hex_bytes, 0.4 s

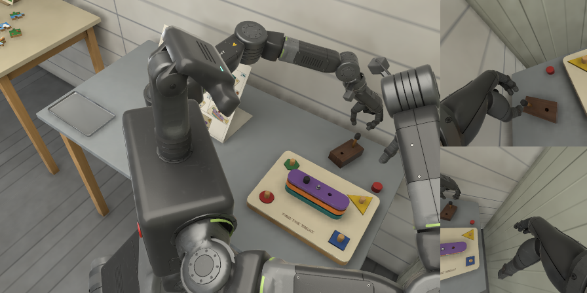R 388 552 462, 0 100 0, 96 0 28, 96, tips 15 -12 123, 21 106 124, 4 106 125, -13 107 122, -28 104 102. L 477 845 829, -1 100 0, -96 -1 28, 32, tips 15 -24 124, 24 -70 125, 7 -70 125, -10 -40 66, -22 -39 59. Base. Camera 1010, 1 76 65, 100 -1 0

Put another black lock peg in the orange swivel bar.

7FE7FB7FE8008008000008008008008008008008008008008008008008008008007CC7DB805800800800AB7800800800800800800800800800800800800800800800800800800
